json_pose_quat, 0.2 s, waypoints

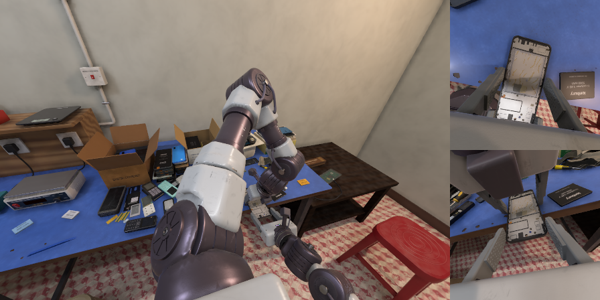R 328 429 12, 0 92 -39, 100 0 0, 76. L 328 502 15, 0 42 -91, 100 0 0, 75. Camera 78 90 579, 22 80 -55, 96 -27 0
{"right": {"position": [0.328, 0.429, 0.012], "rotation": [0.391, -0.590, -0.588, -0.390], "gripper": 0.076}, "left": {"position": [0.328, 0.502, 0.015], "rotation": [0.152, -0.690, -0.691, -0.153], "gripper": 0.075}}

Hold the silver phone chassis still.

{"right": {"position": [0.329, 0.429, 0.012], "gripper": 0.068}, "left": {"rotation": [0.152, -0.691, -0.690, -0.154], "gripper": 0.070}}
